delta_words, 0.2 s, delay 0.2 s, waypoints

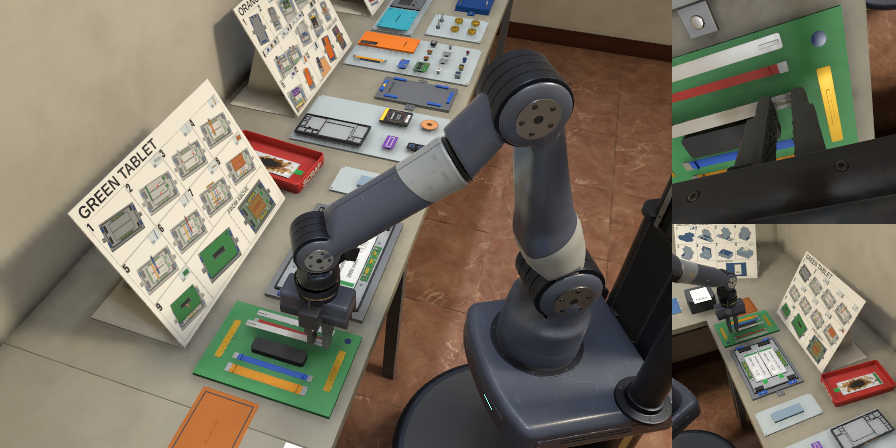R -28 851 642, 0 100 0, 94 0 -33, 15. Camera 1673, 0 68 73, 100 0 0

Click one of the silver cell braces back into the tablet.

R right 44 up 25 away 92 tipaway 0 close 15
